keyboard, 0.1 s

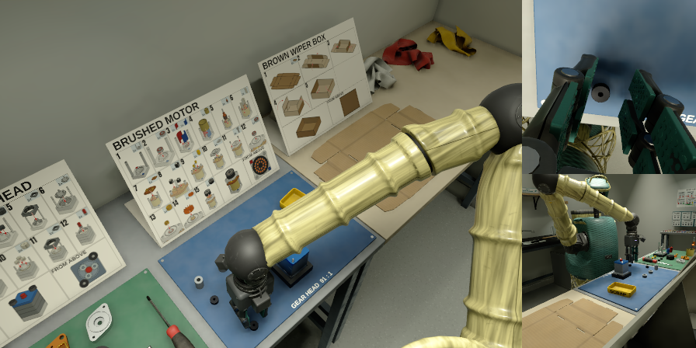R -14 837 365, 0 100 1, 84 0 55, 32. Camera 890, 1 74 67, 100 -1 0

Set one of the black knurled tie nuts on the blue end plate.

-
